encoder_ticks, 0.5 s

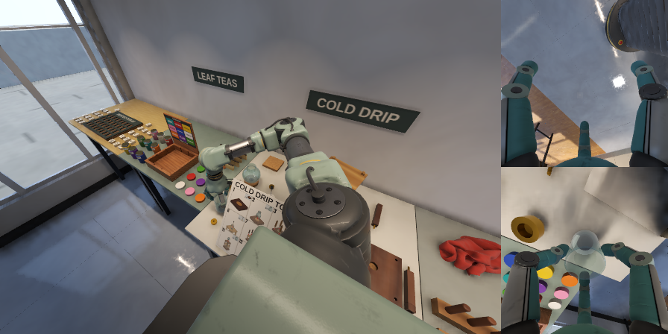R joints 65 64 -88 106 99 -88 -17, 425 -369 81, 0 0 -100, 5 100 0, 53, tips 0 -34 146, 31 18 146, -30 17 146. L joints 110 26 68 127 33 109 79, 96 539 373, 0 0 -100, 0 -100 0, 142, tips 0 82 147, 71 -41 147, -71 -41 147. Torso joints 416. Base. Head -57 43. Camera 70 -69 696, 40 -61 -69, -84 -55 0
2790,2773,1051,3251,3178,1044,1854,53,0,-34,146,31,18,146,-30,17,146,3300,2340,2817,3489,2420,3287,2948,142,0,82,147,71,-41,147,-71,-41,147,416,0,0,2048,1402,2540

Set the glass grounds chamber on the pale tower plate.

2821,2791,1055,3275,3214,1009,1868,39,0,-23,143,17,10,141,-17,9,142,3300,2341,2817,3489,2420,3287,2948,142,0,82,147,71,-41,147,-71,-41,147,416,0,0,2048,1403,2540
